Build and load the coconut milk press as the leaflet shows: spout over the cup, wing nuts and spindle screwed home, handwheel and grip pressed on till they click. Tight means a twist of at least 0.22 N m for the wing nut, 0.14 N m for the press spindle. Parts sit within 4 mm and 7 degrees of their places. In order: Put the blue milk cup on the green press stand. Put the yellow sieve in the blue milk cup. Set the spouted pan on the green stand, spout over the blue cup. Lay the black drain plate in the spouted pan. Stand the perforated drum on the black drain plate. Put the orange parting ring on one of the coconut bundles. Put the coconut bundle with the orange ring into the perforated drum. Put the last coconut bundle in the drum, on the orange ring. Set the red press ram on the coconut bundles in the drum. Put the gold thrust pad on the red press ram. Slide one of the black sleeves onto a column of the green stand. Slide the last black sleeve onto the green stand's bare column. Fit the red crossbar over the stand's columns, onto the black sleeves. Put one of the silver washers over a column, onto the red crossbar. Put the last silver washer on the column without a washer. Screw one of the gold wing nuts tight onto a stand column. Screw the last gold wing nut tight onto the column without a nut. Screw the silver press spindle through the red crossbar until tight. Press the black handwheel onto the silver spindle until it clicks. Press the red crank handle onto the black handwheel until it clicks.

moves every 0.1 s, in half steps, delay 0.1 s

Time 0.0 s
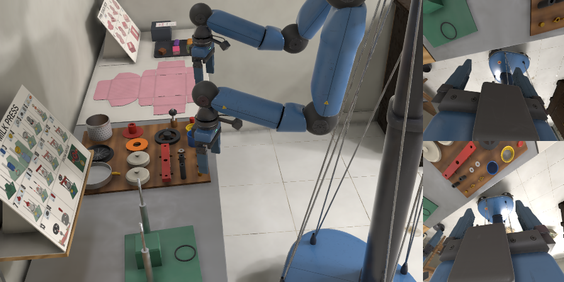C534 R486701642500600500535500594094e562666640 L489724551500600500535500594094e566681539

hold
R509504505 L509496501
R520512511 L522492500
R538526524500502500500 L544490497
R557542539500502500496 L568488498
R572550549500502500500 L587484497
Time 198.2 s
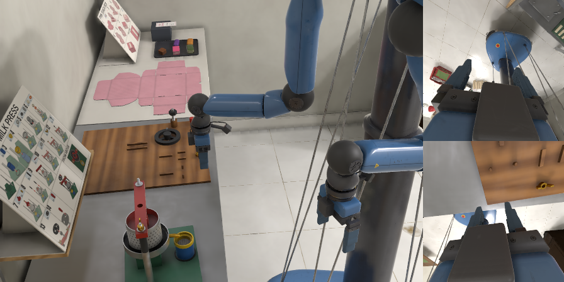C534 R481759597500600500490500599049e557685577 L564719465500600500461500592094e637673496

hold
B500498500
B498490500
B496479499
B495469498
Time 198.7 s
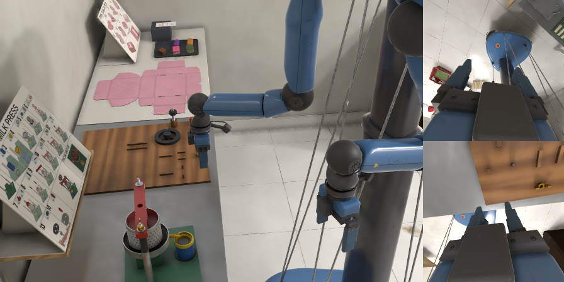C534 R481759599500600500490499599049e556685579 L564719467500600500461499592094e637673497

B494463498
B493459498
B493459498
B493463498
B494470499
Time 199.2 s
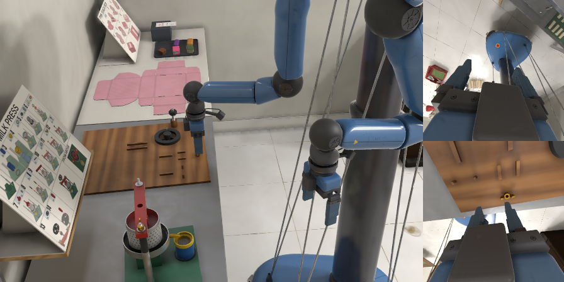C534 R476760622500600500491500600049e552685599 L558718490500600500462500592094e632673517

B496479499
B499490500
hold
hold
hold
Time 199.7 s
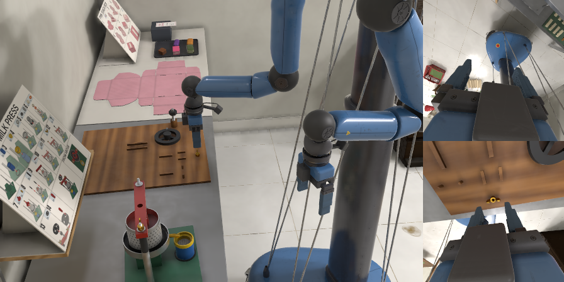C534 R474760630500600500491500600049e550685608 L556719497500600500462500592094e629673526

hold
hold
R497508508
R494514507
R498516501
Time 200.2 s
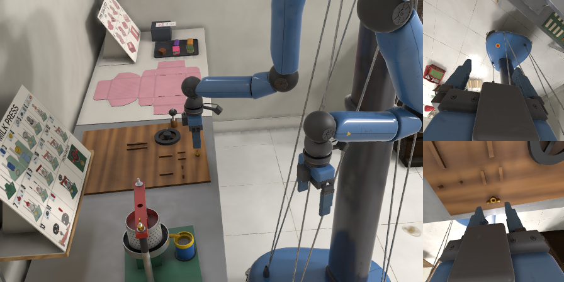C534 R474761630500600500491500600049e550685609 L557719497500600500462500592094e629673526

R503516497
R503510497
hold
hold
hold
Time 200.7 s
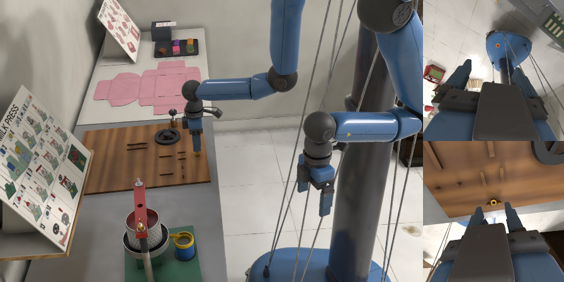C534 R474763630500600500491500600049e549685609 L557719496500600500462500592094e629673526

hold
hold
R499500498
hold
R500510500
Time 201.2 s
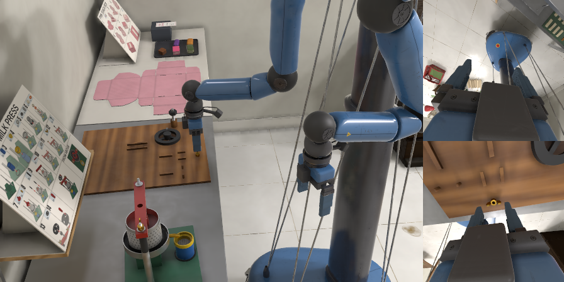C534 R474764629500600500491500600049e549685609 L556719496500600500462500592094e629673526

R500528500500498500500
R500536500
R500530500
R500520500
R500512500
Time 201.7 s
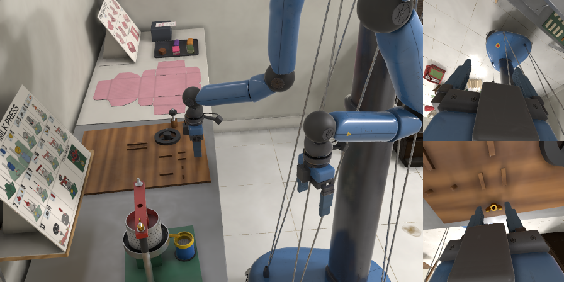C534 R474771630500600500490500599049e547685609 L556719496500600500462500592094e629673526

R500506500
R500502500
R500502500
R500502500500500500479
hold
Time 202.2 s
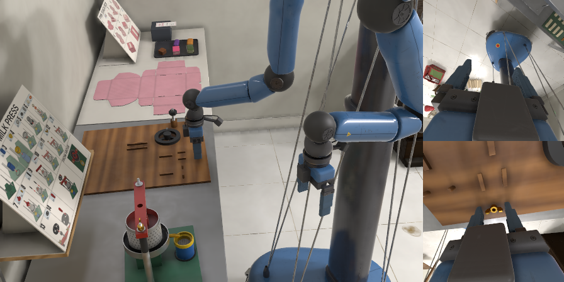C534 R474772629500600500490500599049e546685609 L557719496500600500462500592094e629673526

hold
hold
hold
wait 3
R500484496
R497466488
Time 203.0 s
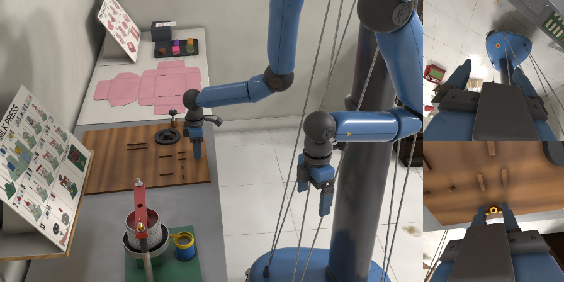C534 R474772630500600500490500599038e546685610 L557719496500600500462500592094e629673526

R488450466500494500500
R478442442500488500500
R474440426500484500500
R471440419499484498500
R469440418497484499500
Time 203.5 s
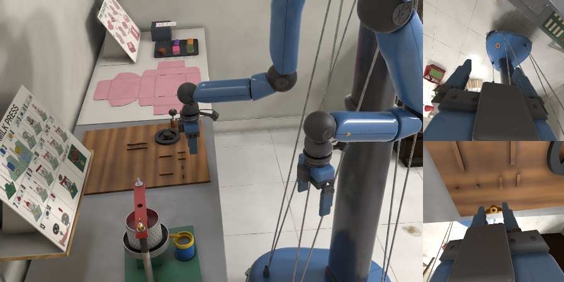C534 R470759618499600501482499598038e548685609 L557719496500600500462500592094e629673526

R469440418498484501500
R470440417498484501500
R469440418499484498500
R469440418499484498500
R469440418498484501500
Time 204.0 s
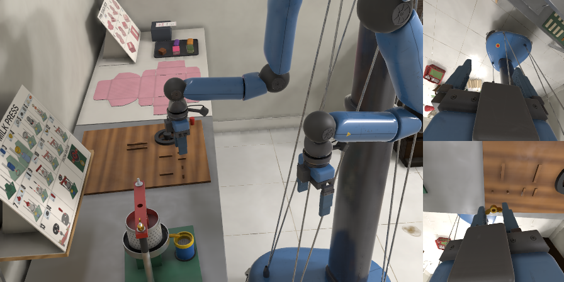C534 R462743595500600501467499595038e541684608 L557719496500600500462500592094e629673526

R468442416498482501500
R468446416499482498500
R467450414499484498500
R468452411498484501500
R468454411500484500500
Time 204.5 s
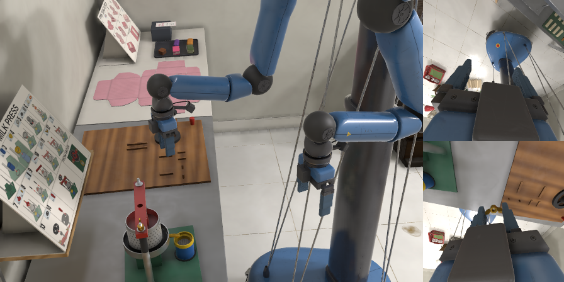C534 R453727572500600500453500588038e527682601 L557719496500600500462500592094e629673526

R467454410500484500500
R467456410498484501500
R467460410498484501500
R467462408500484500500
R469464409500484500500
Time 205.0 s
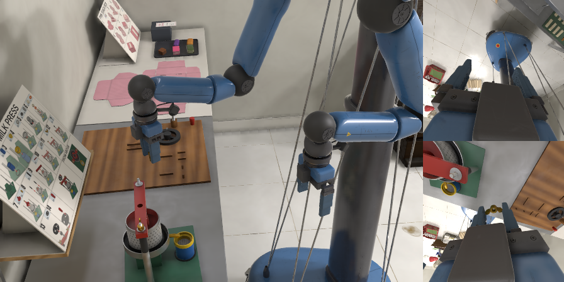C534 R445715547500600500440500580038e512674588 L556719496500600500462500592094e629673526

R473472418498486501500
R476482432498488501500
R483492453498492501500
R489500472500494500500
R495502487
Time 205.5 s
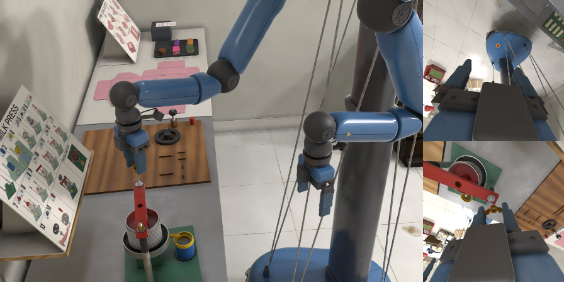C534 R438709527500600500431500572038e501664574 L556719496500600500462500592094e629673526

R498502496
R499500498
hold
hold
hold
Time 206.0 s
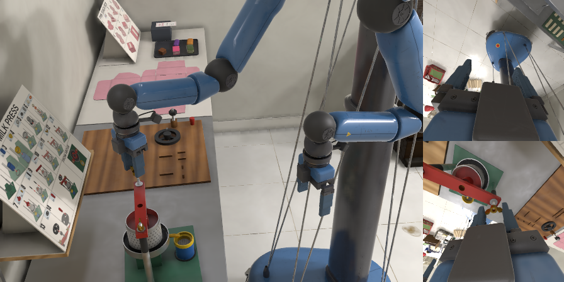C534 R437710525500600500430500571038e500662573 L557719496500600500462500592094e629673526

hold
R504512505
R507522508
R506520504
R503516501
R500514500
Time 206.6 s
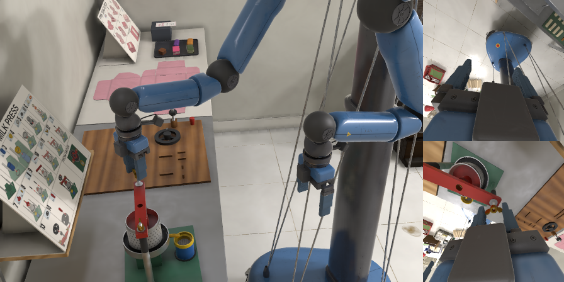C534 R438713526500600500430500571038e501664574 L556719496500600500462500592094e629673526

R500514500
R500512500
R500512500
R500510500
R500506500
